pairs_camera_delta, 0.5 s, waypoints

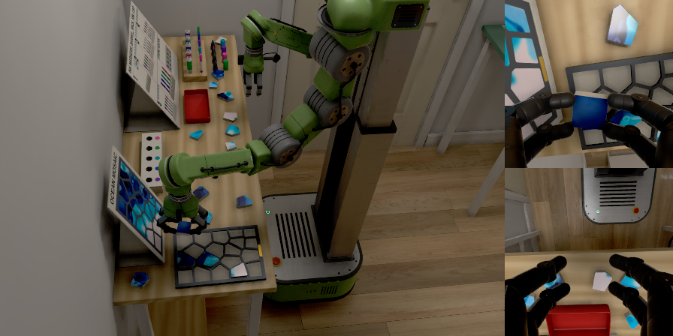R -1 -287 1826, -4 66 75, 11 75 -65, 48, tips 18 -32 147, 18 32 147, -18 32 147, -18 -31 147. L -194 170 1461, -4 65 76, 100 5 1, 31, tips 18 25 130, 18 -21 130, -18 -24 130, -18 24 130. Base. Camera 1302, 4 -66 -75

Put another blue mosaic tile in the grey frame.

R: position x=+0 y=+0 z=+0 grip=+1 thumb thumb_x=+0 thumb_y=+0 thumb_z=+0 index index_x=+0 index_y=+0 index_z=+0 middle middle_x=+0 middle_y=+0 middle_z=+0 ring ring_x=+0 ring_y=+0 ring_z=+0 | L: position x=+8 y=+98 z=-59 rotation rx=+0.3 ry=-8.9 rz=-9.9 grip=-15 thumb thumb_x=+0 thumb_y=-4 thumb_z=-2 index index_x=+0 index_y=+8 index_z=-3 middle middle_x=+0 middle_y=+8 middle_z=-3 ring ring_x=+0 ring_y=-9 ring_z=-3 | base forward=+0 left=+0 turn_left=+0.0
